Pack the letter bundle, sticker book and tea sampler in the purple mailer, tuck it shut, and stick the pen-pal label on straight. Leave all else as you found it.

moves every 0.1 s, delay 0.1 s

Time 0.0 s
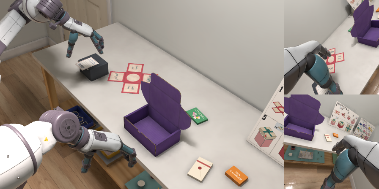C540 R473706408500600500597500526119t521486652i530630654m506630655e371644315 L436698557500600500404499474119t521514652i530370654m506370654e346687636

hold
R500497500e502503497 L500497500e505505499
R499489500e504504493 L499489500e513510498
R499480500e505500492 L499480500e518510496
R500473499500500499500e505495493 L499473499e522507493
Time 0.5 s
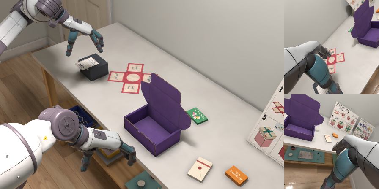C540 R473703408500600500597500526119t521486652i530630654m506630655e371645314 L436695557500600499404500474119t521514652i530370654m506370654e348688636

R500473499e505490495 L499473500e520502492
R500476500e504486496 L500476500501500500500e515498493
R500479501e504484497 L501479500e512496493
R500480501e505484498 L501480500e513497492
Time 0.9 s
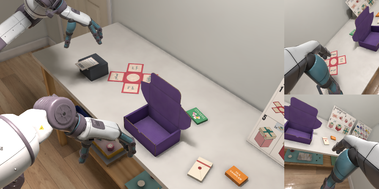C540 R473692408501600500597499526119t521486652i530630654m506630655e373641312 L436685557500600500404500474119t521514652i530370654m506370654e355690634

R501483500e505486497 L502484500e512500492
R501491500500500501500e506494497 L502492501500500501500e511506493
R501499500e505501498 Le509509495
hold
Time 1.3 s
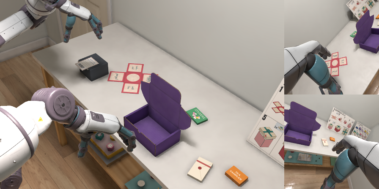C540 R473687408500600500597500526119t521486652i530630654m506630655e375636311 L436680557500600499404499474119t521514652i530370654m506370654e360689631

hold
R500498500
hold
hold
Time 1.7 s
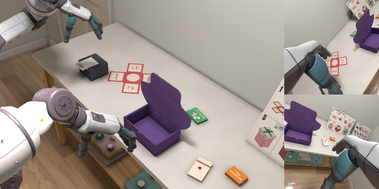C540 R473687408500600500597500526119t521486652i530630654m506630655e376637311 L436680557499600500403499474119t521514652i530370654m506370654e361691630

B500498502
B500495504
B501492507
B501489509
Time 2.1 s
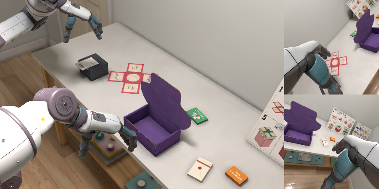C540 R474687409500600500596500527119t521486652i530630654m506630655e377637310 L436680558499600500404499473119t521514652i530370654m506370654e361691630

L500500499 B502486512
B502483515
B502481518
B502478520
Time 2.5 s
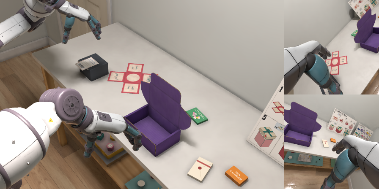C540 R478687409500600500595500530119t521486652i530630654m506630655e384636308 L435680556499600500405499470119t521514652i530370654m506370654e357691626

B502475522
B503473524
B503471527
B504468529
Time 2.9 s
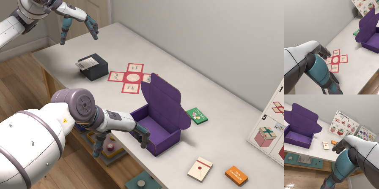C540 R485687410500600500593500536119t521486652i530630654m506630655e396636304 L432680555500600500407499464119t521514652i530370654m506370654e351691620

B504466531
B504464532
B504463533
B505461534
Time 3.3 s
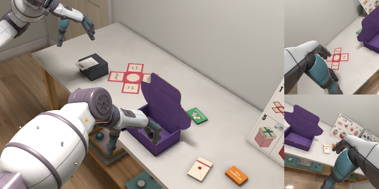C540 R494687413500600500590500544119t521486652i530630654m506630655e414636299 L429680552500600499410499456119t521514652i530370654m506370654e342691611

B505460536
B505459537
B505458538
B506457538
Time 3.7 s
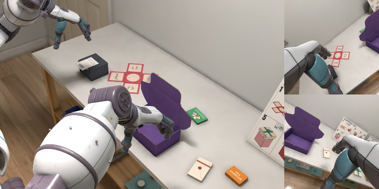C540 R503687417500600500586500552119t521486652i530630654m506630655e436636296 L426680550500600499414499448119t521514652i530370654m506370654e334691599

B506457539
B505457539
B505457539
B505457539
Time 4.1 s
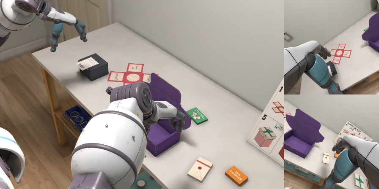C540 R514687422500600500580500561119t521486652i530630654m506630655e460636295 L423680546500600499421499439119t521514652i530370654m506370654e326691585

B505457538
B505458537
B505459537
R500500500 B505460536
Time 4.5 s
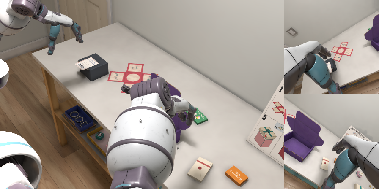C540 R524687428500600500573500569119t521486652i530630654m506630655e484636296 L420680542500600499427499431119t521514652i530370654m506370654e319691570

B505462535
B504463533
B504465532
B504466530
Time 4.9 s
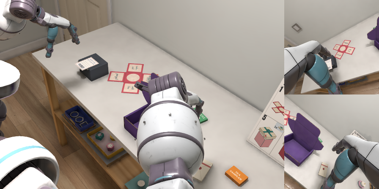C540 R533687436500600500565500576119t521486652i530630654m506630655e505636300 L418680538500600499435499424119t521514652i530370654m506370654e315691557

B504469528
B503471526
B503473524
B503475522
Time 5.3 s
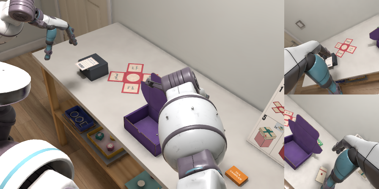C540 R539687442500600500559500581119t521486652i530630654m506630655e523636304 L416680535500600499441499419119t521514652i530370654m506370654e312691545

B502478519
B502481517
B501484514
B501487512
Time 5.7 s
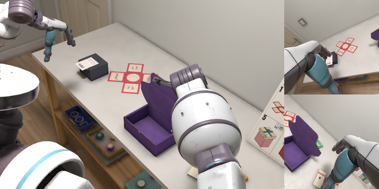C540 R543687446500600500554500584119t521486652i530630654m506630655e535636308 L416680532500600499446499416119t521514652i530370654m506370654e311691537

B501490509
B501493507
hold
hold
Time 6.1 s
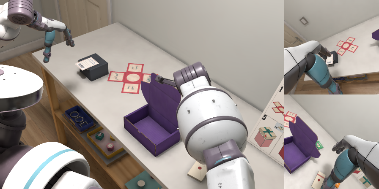C540 R545687448500600500552500585119t521486652i530630654m506630655e540637310 L415680531500600499448499415119t521514652i530370654m506370654e311691533

hold
hold
hold
R503500499
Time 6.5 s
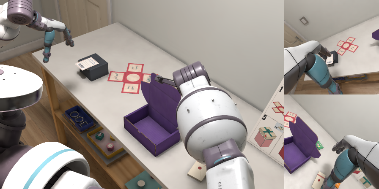C540 R544687448500600500552500585119t521486652i530630654m506630655e541637310 L415680531500600499448499415119t521514652i530370654m506370654e310691532

R504500499
R506500498501500500500
R508500497
R511499496502499499500
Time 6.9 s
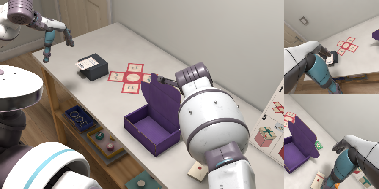C540 R546687448500600500552500585119t521486652i530630654m506630655e541638310 L415680531500600499448499415119t521514652i530370654m506370654e310691532

R512499496e501512493
R513501496502499499500e501513493
R515501496502499499500
R516501495502499499500
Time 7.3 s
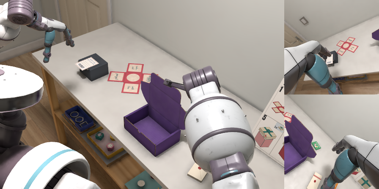C540 R551687446501600503551497586119t521486652i530630654m506630655e542644307 L415680531500600499448499415119t521514652i530370654m506370654e311691532

R517502495502499499500
R518503497502498498500e505524495
R518504498502497498500e506526497
R518505500502497498500e507528498
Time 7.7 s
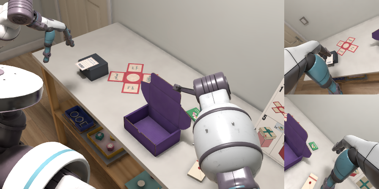C540 R557688445502600506549493587119t521486652i530630654m506630655e543652304 L415680531500600499448499415119t521514652i530370654m506370654e310691532

R517506501503497498500e507530500
R516508503502496498500e508530502
R515507505502496498500e509530506
R515508508502495497500e510531510
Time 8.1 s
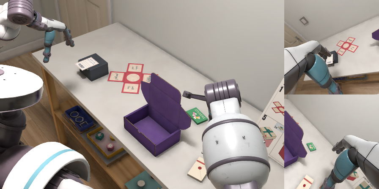C540 R565690446504599510544489589119t521486652i530630654m506630655e546664304 L415680531500600499448499415119t521514652i530370654m506370654e310691532

R512508511502494497500e511531513
R511509514501494497500
R510507517501494496500
R508508519501493496500
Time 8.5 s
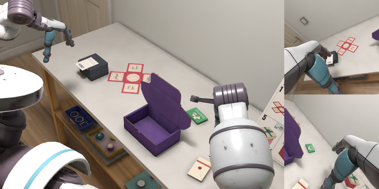C540 R570693450507599513538485592119t521486652i530630654m506630655e550676309 L415680531500600499448499415119t521514652i530370654m506370654e310691532

R506506521501492495500e512523521
R504506523500492495500e512519525
R502503525500492494500e511515525
R500503527500492494500e511514528
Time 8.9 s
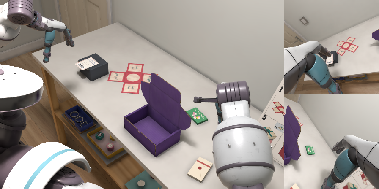C540 R573696459512598515525483595119t521486652i530630654m506630655e555685318 L415680531500600499448499415119t521514652i530370654m506370654e310691532

R499501528500492494500e510511527
R498500528500492494500e510509529
R497498528500492494500e509506528
R496497528500492493500e508505527
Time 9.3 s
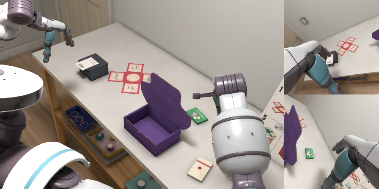C540 R573696469517597516514482597119t521486652i530630654m506630655e559690329 L415680531500600499448499415119t521514652i530370654m506370654e310691532

R495495527500492493500e507501527
R494496525499492493500e506500524
R494495524499493493500e506499525
R494494522500494493500e505497521
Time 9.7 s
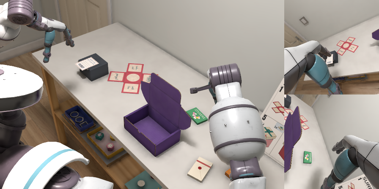C540 R571694481525595517500482598119t521486652i530630654m506630655e562691340 L415680531500600499448499415119t521514652i530370654m506370654e310691532

R494494521500494494500e504497520
R495493518500495495500e503496518
R495495516499496495500e503497518
R496496513499497495500e502496514
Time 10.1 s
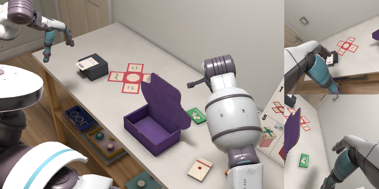C540 R569692488531593519492483598119t521486652i530630654m506630655e564690349 L415680531500600499448499415119t521514652i530370654m506370654e310691532

R496495511500497496500e501496511
R497496508500497497500e501496507
R497499505
R499499503500499499500
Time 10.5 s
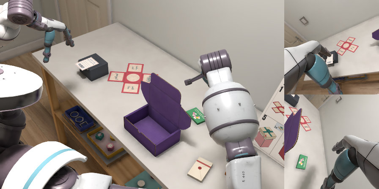C540 R568691493535592519486484598119t521486652i530630654m506630655e564689354 L415680531500600499448499415119t521514652i530370654m506370654e310691532

hold
hold
R501498497499499501500 L502501498500501500500
R504491484495494505500t500503501i500497501m500496500 L515507492500505500500t500497501i500503501m500504500e502492501
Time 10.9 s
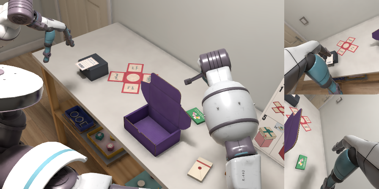C540 R567690494536591520486484598119t521486652i530630654m506630655e564689355 L415680531500600499448499415119t521514652i530370654m506370654e310691532

R508483468491488511500t500507501i500493501m500493500 L530513484501510500500t500493501i500507501m500507500e505485503
R512475453487482516500t500510501i500490501m500490500 L543518477501514500500t500490501i500510501m500510500e509476504
R514473447485479518500t500511500i500489500m500489500 L549521472501516500500t500489500i500511500m500511500e521485508
R513473451486480518500t500510500i500490500m500489500 L552520470501517499500t500490500i500510500m500511500e535497511
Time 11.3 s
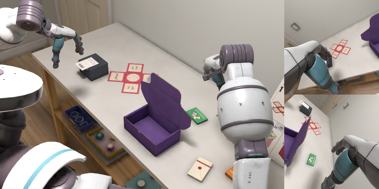C540 R570683480519598512470494595106t522495653i530620655m506622654e564686352 L428685525499600501436500423106t522505653i530380655m506378654e313686534

R510479460487483515500t500501500i500501500m500499500 L553520468500518499500t500497500i500501500m500501500e545508513
R505487476491490510500t500509501i500495500m500497500 L552517467500518499500t500487501i500507501m500505500
R502494490t500503500i500499500 L551516465501518499500t500497500i500502500m500502500
R500498498498499501500t500504500m500495500 L551514462501518499500m500505500
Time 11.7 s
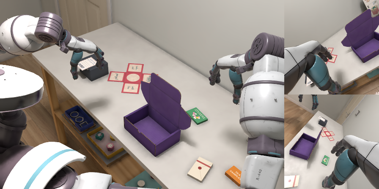C540 R572676466500600501452499588091t522503654i530614655m506616654e564683354 L448693512499600502420500440088t522494654i530387655m506385654e330686539

Rt500501500i500497500m500496500 L551513462501518499500t500501499i500497499m500501500
Rt500508500i500494500 L551514462501518500500t500491500i500503500m500503500e553507503
Rt499500500i500501500m500499500 L550514462501518500500t500501500i500501500m500501500e553506500
Rt500499500i500500499m500499500 L549514461501518499500e553509497
